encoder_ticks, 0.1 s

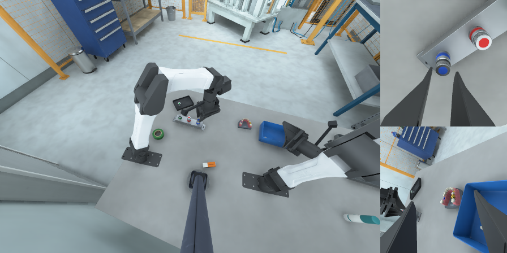R joints -55 2 140 66 18 106, 316 -360 981, 70 67 -27, 35 -64 -69, 75. L joints 46 26 83 69 90 -10, 308 52 922, 2 -2 -100, 83 55 0, 29. Camera -93 15 1481, 52 11 -85, 22 -98 0
1424,2068,3646,2799,2248,3255,75,2574,2347,2994,2837,3071,1933,29

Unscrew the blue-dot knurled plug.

1424,2068,3646,2799,2248,3255,75,2604,2342,3011,2837,3071,1673,29
